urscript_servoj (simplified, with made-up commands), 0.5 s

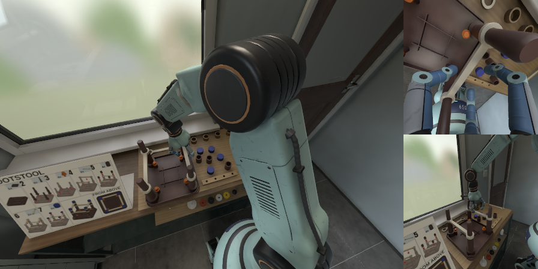R joints -25 24 106 -15 52 124, 430 150 189, -1 -19 -98, 2 -98 19, 57, tips 0 -37 146, 32 19 146, -32 19 147. Torso joints 313. Base. Camera 44 187 743, 63 -19 -75, -29 -96 0
servoj([-0.4284, 0.4236, 1.8482, -0.2651, 0.9013, 2.1555])
rq_move(152)
set_thumb([0.000, -0.037, 0.146])
set_index([0.032, 0.019, 0.146])
set_middle([-0.032, 0.019, 0.147])
set_torso([0.313])
set_base([0.000, 0.000, 0.0000])

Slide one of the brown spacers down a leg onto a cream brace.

servoj([-0.2179, 0.3650, 2.0174, -0.1836, 0.6924, 1.6126])
rq_move(153)
set_thumb([0.000, -0.036, 0.146])
set_index([0.032, 0.019, 0.147])
set_middle([-0.032, 0.018, 0.147])
set_base([0.000, 0.000, -0.0001])
